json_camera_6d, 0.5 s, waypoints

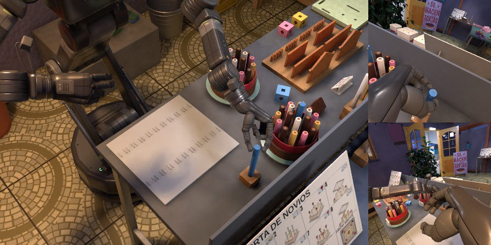R -213 -111 1072, 47 -13 87, 88 12 -45, 24, tips 15 27 124, 23 66 126, 7 66 125, -10 40 66, -21 39 60. L 206 70 1160, -5 100 4, -100 -6 3, 11, tips 15 -28 125, 15 -66 126, 6 -43 74, -10 -40 66, -22 -39 60. Base. Camera 1932, 0 -62 -79
{"right": {"position": [-0.213, -0.111, 1.072], "rotation": [0.045, -0.984, -0.175, 0.883, 0.121, -0.454], "gripper": 0.024, "thumb": [0.015, 0.027, 0.124], "index": [0.023, 0.066, 0.126], "middle": [0.007, 0.066, 0.125], "ring": [-0.010, 0.040, 0.066], "little": [-0.021, 0.039, 0.060]}, "left": {"position": [0.206, 0.070, 1.160], "rotation": [-0.032, 0.033, -0.999, -0.998, -0.056, 0.030], "gripper": 0.011, "thumb": [0.015, -0.028, 0.125], "index": [0.015, -0.066, 0.126], "middle": [0.006, -0.043, 0.074], "ring": [-0.010, -0.040, 0.066], "little": [-0.022, -0.039, 0.060]}, "base": [0.000, 0.000, 0.000]}

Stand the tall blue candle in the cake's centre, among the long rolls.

{"right": {"position": [-0.213, -0.112, 1.072], "rotation": [0.044, -0.984, -0.173, 0.883, 0.120, -0.454], "gripper": 0.024, "thumb": [0.015, 0.027, 0.124], "index": [0.023, 0.066, 0.126], "middle": [0.007, 0.065, 0.125], "ring": [-0.010, 0.040, 0.066], "little": [-0.021, 0.039, 0.060]}, "left": {"position": [0.207, 0.071, 1.161], "rotation": [-0.033, 0.034, -0.999, -0.998, -0.055, 0.031], "gripper": 0.002, "thumb": [0.015, -0.034, 0.125], "index": [0.016, -0.058, 0.126], "middle": [0.006, -0.044, 0.074], "ring": [-0.010, -0.040, 0.066], "little": [-0.021, -0.039, 0.060]}, "base": [0.000, 0.000, 0.000]}
